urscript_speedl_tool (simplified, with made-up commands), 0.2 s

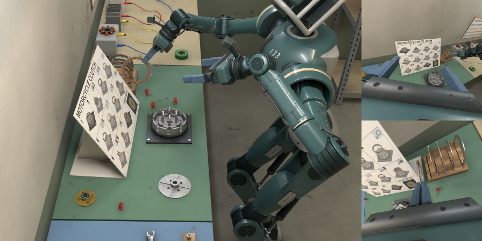R -107 1061 1664, -63 75 -22, 0 29 96, 3. L 71 820 1236, -82 38 42, 48 8 87, 110. Base. Camera 1236, 2 63 77, 100 -3 0

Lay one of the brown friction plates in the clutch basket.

right: speedl(in_tool([-0.106, -0.088, -0.078, 0.53, -0.23, 0.38]), a=5)
right: rq_move(255)
left: speedl(in_tool([0.000, 0.000, 0.000, 0.00, 0.00, 0.00]), a=5)
left: rq_move(0)
set_base([0.000, 0.000, 0.00])
